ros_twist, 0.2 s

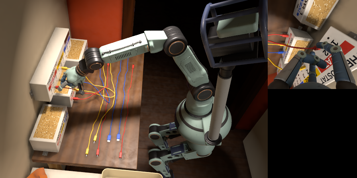R 653 128 196, 61 -1 -80, 80 -2 61, 31, tips 0 28 102, 18 11 147, -18 11 147. Base. Camera 345 938 1129, -2 -67 -74, -100 -5 7

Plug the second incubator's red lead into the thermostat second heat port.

twist: {linear: {x: -0.030, y: 0.000, z: -0.014}, angular: {x: -0.01, y: -0.02, z: 0.00}}
gripper: {position: 0.031}
thumb: {thumb_x: 0.000, thumb_y: 0.000, thumb_z: 0.000}
index: {index_x: 0.000, index_y: 0.000, index_z: 0.000}
middle: {middle_x: 0.000, middle_y: 0.000, middle_z: 0.000}
cmd_vel: {linear: {x: 0.000, y: 0.000}, angular: {z: 0.00}}
